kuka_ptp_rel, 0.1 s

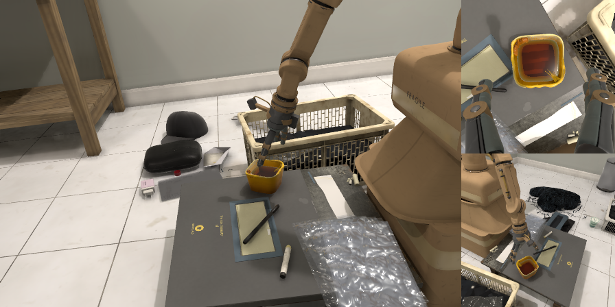R joints 24 83 71 -16 10 107, 440 -179 256, 27 -16 -95, -50 -86 0, 106, tips 0 -63 122, 10 63 123, -10 63 123. Torso joints 11. Camera 525 676 708, 2 -89 -46, -99 4 -12

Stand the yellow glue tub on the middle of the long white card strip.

PTP_REL {A1 0.13, A2 2.02, A3 -2.86, A4 1.11, A5 0.93, A6 -1.72}
